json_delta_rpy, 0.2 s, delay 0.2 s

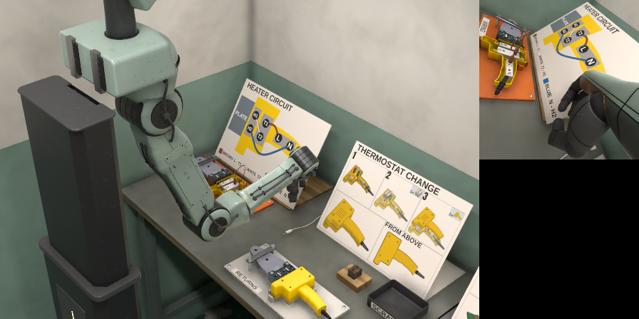R 642 93 82, 8 4 -100, 64 77 8, 6, tips 22 39 129, 24 75 131, 8 52 89, -14 48 80. Camera -674 -1139 1396, 56 62 -55, 74 -67 -1

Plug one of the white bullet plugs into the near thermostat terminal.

{"arm": {"position": {"x": -6.0, "y": -20.1, "z": -11.8}, "rotation": {"roll": 2.8, "pitch": 4.9, "yaw": 4.9}}}
